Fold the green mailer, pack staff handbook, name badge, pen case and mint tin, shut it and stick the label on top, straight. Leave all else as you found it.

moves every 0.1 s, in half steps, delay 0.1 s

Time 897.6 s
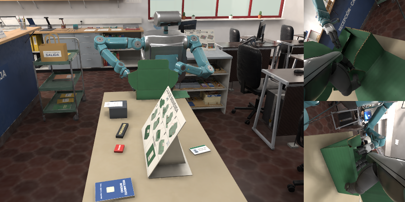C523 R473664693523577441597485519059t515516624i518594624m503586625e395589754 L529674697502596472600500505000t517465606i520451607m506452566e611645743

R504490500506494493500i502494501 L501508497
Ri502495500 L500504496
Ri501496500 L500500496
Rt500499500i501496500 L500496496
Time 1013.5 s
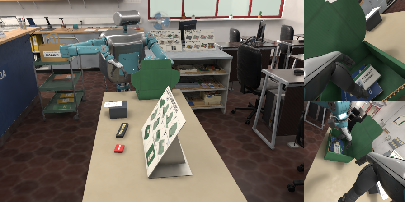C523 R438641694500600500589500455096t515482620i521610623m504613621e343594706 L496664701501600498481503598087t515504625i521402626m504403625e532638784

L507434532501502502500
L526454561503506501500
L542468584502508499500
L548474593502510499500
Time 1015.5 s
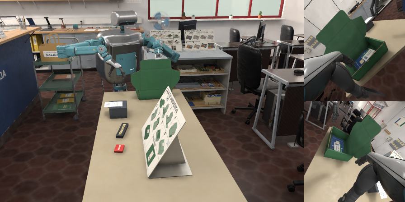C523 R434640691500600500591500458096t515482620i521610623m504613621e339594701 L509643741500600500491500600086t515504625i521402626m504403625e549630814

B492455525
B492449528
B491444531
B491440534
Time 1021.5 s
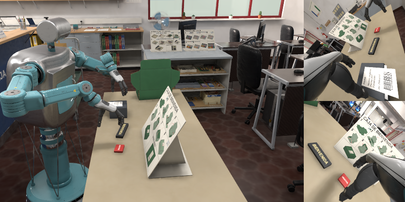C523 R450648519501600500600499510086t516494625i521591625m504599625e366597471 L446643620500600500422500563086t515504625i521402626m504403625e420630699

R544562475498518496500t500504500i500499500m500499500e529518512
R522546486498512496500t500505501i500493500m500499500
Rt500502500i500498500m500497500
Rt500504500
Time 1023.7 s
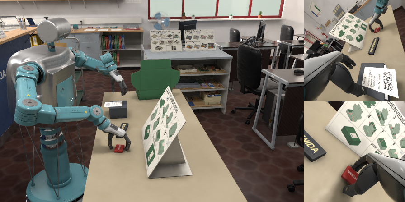C523 R458677515502600500600498494060t515507625i521582625m504582625e375609476 L446643620500600500422500563069t515495625i521411626m504412625e421630699

Rt501504500i500495500m500495500 Lt500499500m500503500
Rt501500500i500495500m500495500 Lt500497500i500502500
Ri500495500m500495500 Lt500497500i500503500
Ri500495500m500495500 Li500503500
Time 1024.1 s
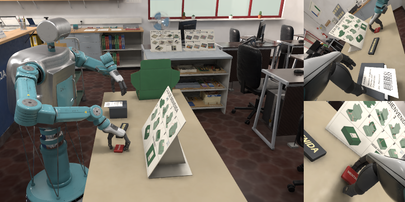C523 R458677515502600500600498494054t515507624i521576626m504576625e375609476 L446643620500600500422500563067t515494625i521410626m504414625e421630699

Ri500495500m500495500
Ri500495500m500495500 Lt500501500i500499500
Ri500494500m500495500 Lt500496500i500501500m500502500
Ri500494500m500495500 Lt500499500m499500500
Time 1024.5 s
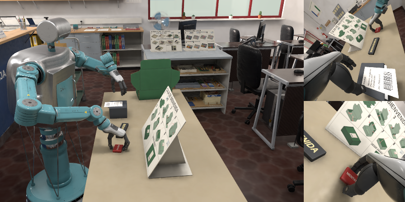C523 R458677515502600500600498494048t515507624i521570626m504570625e375609476 L446643620500600500422500563064t515493625i521413626m504415625e421630699

Ri500494500m500495500 Li500501500m500501500
Ri500494500m500495500 Li500501500m500499500
Ri500494500m500495500
Rt500501500i500499500m500497500
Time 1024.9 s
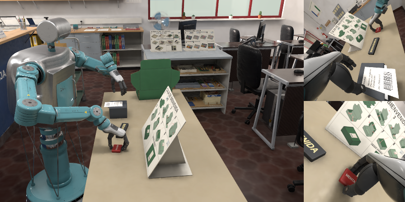C523 R459677515502600500600498494043t515506624i521564626m504564626e375609476 L446643620500600500422500563062t515491625i521414626m504415625e421630699

Rt500507500i500497499m500499499
Rt501512500i500495498m500499499
Rt501515499i500492497m500497498
R500504500t501513500
R500496500t501515500i499492498m500495499
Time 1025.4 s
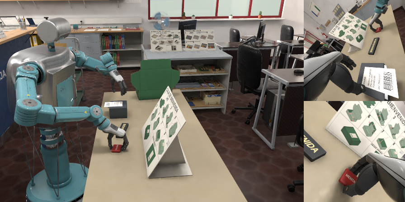C523 R458677515502600500600498494041t515507624i522563625m504564625e375609476 L446643620500600500422500563062t515491625i521414626m504415625e421630699

R500486500t501515499
R500464500
R498446501e495472493
R490428502
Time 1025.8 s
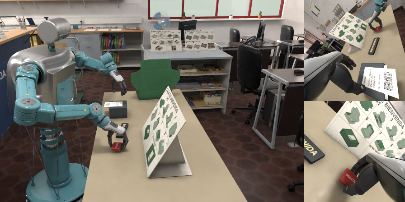C523 R458673515502600500600498494040t515508624i521563626m504564626e375608476 L446643620500600500422500563062t515491625i521414626m504415625e421630699

R478418505 L501502493500498500500
R458422513501492502500 L508506458500488500500
R442430518501484502500 L516510419500478500500
R433436517501478502500 L518510399499474498500
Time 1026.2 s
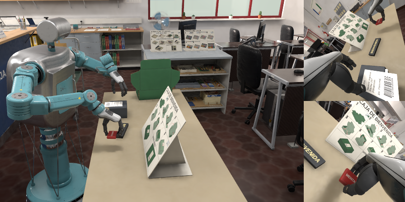C523 R452657518502600500600498498040t515508624i521563626m504564626e370601473 L447644614500600500419500559062t515491625i521414626m504415625e422631695

R430438519500476504500 L517510397499472498500
R429438523500476504500 L518512399499472498500
R433444515502476504500 L519512396501472497500e523484390
R444464480501474502500 L519512396501472497500e528458401
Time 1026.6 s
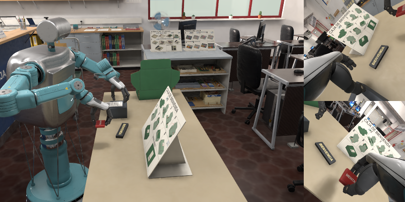C523 R437643522501600500599499514040t515508624i521563626m504564626e359596470 L451646593500600500409500542062t515491625i521414626m504415625e429633671

R456486442501474502500 L519512396498470496500e527440409
R464498424501476502500 L519514396497470497500e518434408
R466500425500478500500 L519518401499472498500e506442406
R478500453500486500500 L518538419499480498500e498456423
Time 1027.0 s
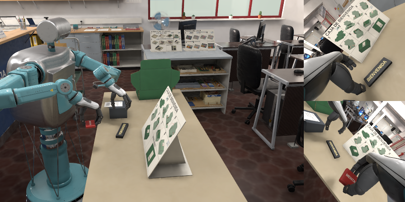C523 R428640510500600500595500532040t515508624i521563626m504564626e343594468 L455649571501600500402501521062t515491625i521414626m504415625e434622650

L514556440497486499500e495470446
L508542468497492499500e495484474
hold
R500500500
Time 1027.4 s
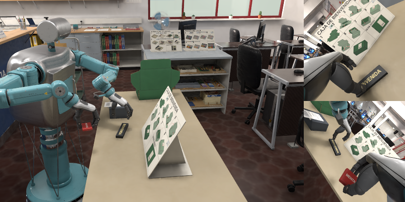C523 R426640506500600500593500536040t515508624i521563626m504564626e337593469 L457657561502600500401502512062t515491625i521414626m504415625e433615637

hold
hold
Rt501513499i500491497m500494497
L500506500i500501500m500501500
L500534500t500497500e499506503
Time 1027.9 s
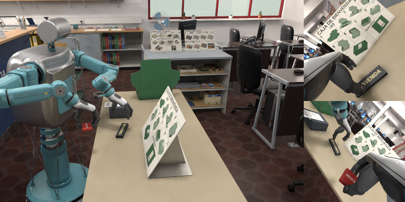C523 R426640506500600500593500536040t515508624i521563626m504564626e338593469 L457657561502600500401502512062t515491625i521414626m504415625e433615637

L498564501t500499500e494518502
L498576501500498500500t500498500m500501500e489530500
L498574501t500501500e487534499
L500558500
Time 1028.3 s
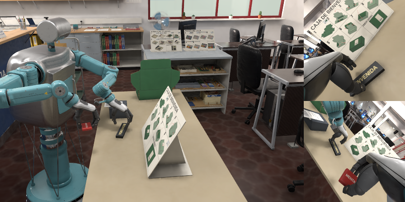C523 R426640506500600500593500536040t515508624i521562625m504563625e338593469 L457668561502600500401502512060t515490625i521415626m504416625e432619638

L500540500
L500522500
hold
hold
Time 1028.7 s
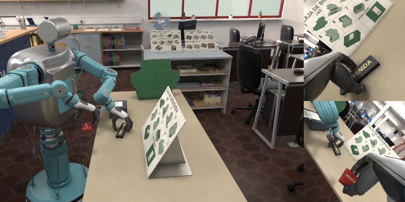C523 R426640506500600500593500536040t515507624i521562625m504563625e338593469 L457677561502600500401502512060t515491625i521415626m504416625e430623637

Lt500498500i500501500m500503500
Lt500496500i500503500m500505500
Li500504500m500505500
Li500504500m500505500
Lt500496500i500504500m500505500
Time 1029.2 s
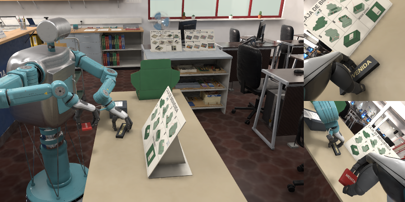C523 R426640506500600500593500536040t515507624i521562625m504563625e338593469 L457677561502600500401502512055t515489625i521418626m504421625e430623637

Lt500496500i500505500m500505500
Lt500496500i500505500m500505500
Lt500496500i500506500m500505500
Lt500495500i500506500m500505500
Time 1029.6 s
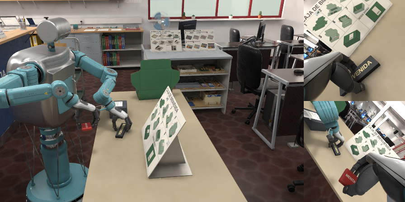C523 R426640506500600500593500536040t515507624i521562625m504563625e338593469 L457677561502600500401502512047t515488625i521424626m504427626e430623637

Li500507500m500506500
Rt500514499i499492498 Lt500494500i500507500m500506500
Lt500494500i500507500m500506500
Lt500498500i500507500m500501500
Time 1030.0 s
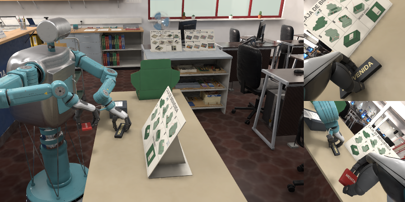C523 R426640506500600500593500536040t515508624i521563625m504563625e338593469 L457677561502600500401502512038t515486625i521432626m504433626e430623637

Lt501496499i500503499m500502499
Lt501492499i500504499m500503499
Lt501487498i500506498m500504498
L500500500t501486498i500507498
L500494500t501485498i500508498m500505499
L500484500t501486498m500505499
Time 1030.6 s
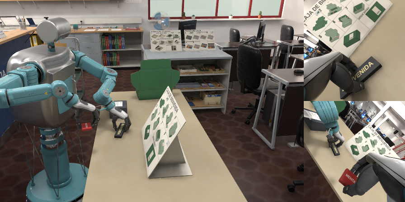C523 R426640506500600500593500536040t515508624i521563626m504563625e338593469 L457677561502600500401502512035t515485624i521435626m504434625e430623637

L500464500
L500444500
L502422499
L501408502e520440502
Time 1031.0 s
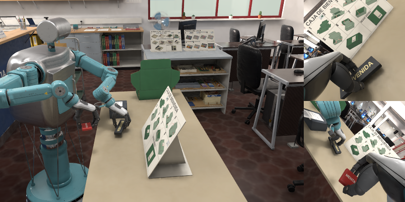C523 R426640506500600500593500536040t515508624i521563626m504563625e338593469 L457670561502600500401502512035t515484624i522434626m504434626e431621638

L498404516e530414514
L493412535500502500500e529416533
L490436563501510502500e528446566
L487458583501518502500e524474594
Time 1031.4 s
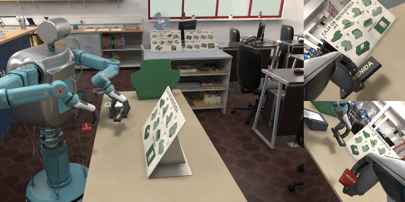C523 R426640506500600500593500536040t515508624i521563626m504563625e338593469 L456652564503600500401503512035t515484624i522434626m504434626e436606641

R500500500t499514500i500492498m501496499 L486476597501524502500e518488610
L485484599501526502500
L484488600502526504500
L484488600502528504500
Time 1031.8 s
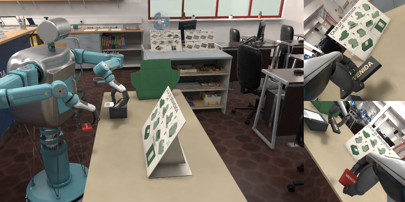C523 R426640506500600500593500536040t514508624i521563626m505563626e338594469 L453645583502600499404502527035t515484624i522434626m504434626e440602663

L484488600502528504500
L484488600501526502500
L484488600503526501500
Rt502514499 L486490595503526501500
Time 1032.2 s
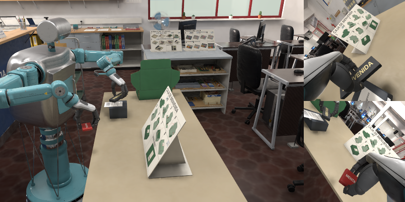C523 R426640506500600500593500536040t513508625i521563626m505564626e337593469 L450642604501600499411501546035t515484624i522434626m504434626e436602688

L491494560501516502500
hold
L500500500
L500500500501500502500
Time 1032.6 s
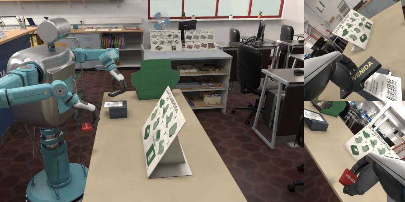C523 R426640506500600500593500536040t514508624i521563626m505564626e337593469 L448640617501600500417501556035t515484624i522434626m504434626e428601704

hold
hold
hold
B500501500
B498503498
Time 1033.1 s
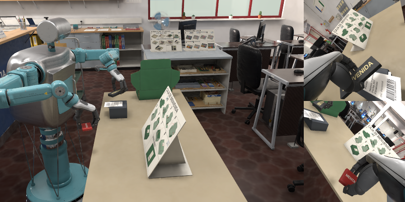C523 R426640506500600500593500536040t514508624i521563626m505564626e338593469 L448640617500600500417500556035t515484624i522434626m504434626e428601704

L500500500 B496508494
B493514490
B491520486
B488525483
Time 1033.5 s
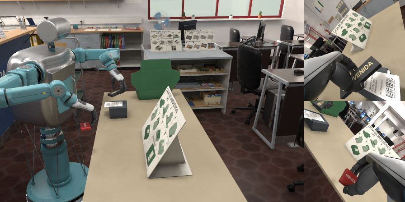C523 R424640508500600500594500534040t514508624i521563626m505564626e334593472 L447640618500600500418500557035t515484624i522434626m504434626e429601706

B486531479
B483536475
B481541471
Lt500487499 B480545469
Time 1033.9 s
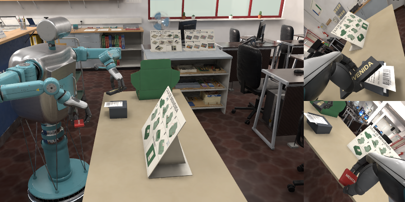C523 R413640516500600500596500528040t514508624i521563626m505564626e322593486 L444641625500600500422500562035t515484624i522434626m504434626e431601713

B478549466
B476553463
B475557461
B474560459
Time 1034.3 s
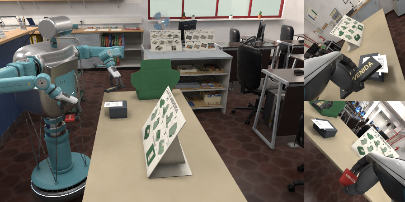C523 R398640531500600500598500518040t514508624i521563626m505564626e304594511 L439641636500600500429500570035t515484625i522435626m504434626e436601725

Rt502514499m499495498 B473562457
B472564456
B471565455
B471566454
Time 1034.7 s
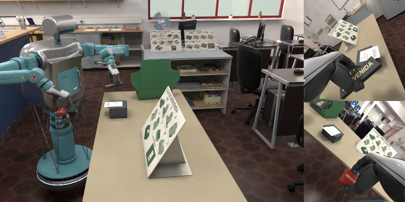C523 R381640552500600500600500505040t515508624i521563626m504563626e285593544 L435641651500600500438500579035t515484625i522435626m504434626e444601740

B471566454
B471566454
B471566455
B471565455
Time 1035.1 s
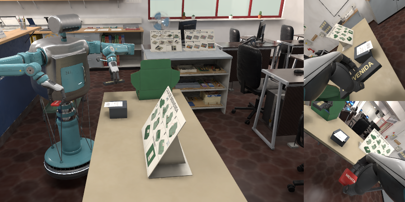C523 R366640577500600500600500491040t515508624i521563626m504563626e270593582 L433641667500600500450500587035t515484625i522435626m504434626e454601754

B472563456
B473561458
B475558460
B476555462
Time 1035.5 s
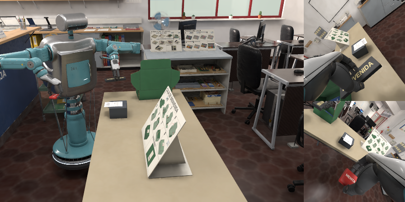C523 R355640603500600500598500478040t515508624i521563626m504563626e260593621 L434640683500600500462500592035t515484625i522435626m504434626e466601766

B477551465
B478547468
B480543470
B483538473
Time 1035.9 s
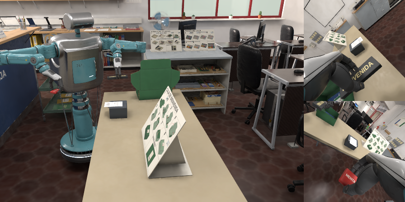C523 R348640625500600500595500467040t515508624i521563626m504563626e256593653 L436640696500600500472500596035t515484625i522435626m504434626e477601775

Rt500514499m501495498 B485533477
B487528481
B489522484
B492516488
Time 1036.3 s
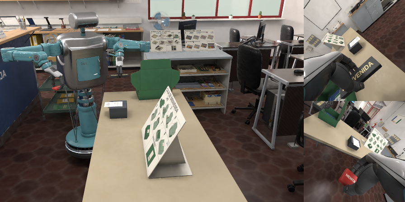C523 R346640639500600500592500461040t515508624i521563626m504563626e256594674 L438641704500600500479500598035t515484625i522435626m504434626e484601780

B495511492
hold
B500504498
B501509496
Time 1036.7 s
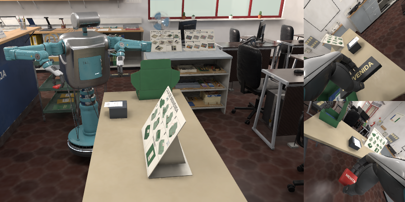C523 R345640645500600500591500458040t515508624i521563626m504563626e256593682 L439641707500600500482500598035t515484625i522435626m504434626e487601782

B502517491
B504526487
B505534483
L502500499 B506540480
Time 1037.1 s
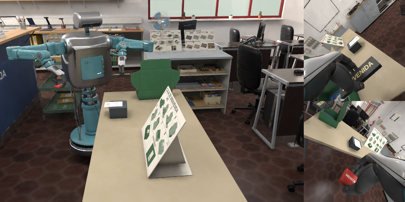C523 R347640648500600500590500456040t515508624i521563626m504563626e259593687 L442640707500600500484500599035t515484625i522435626m504434626e493601781

B507546476
B509553473
B510558471
B510562469
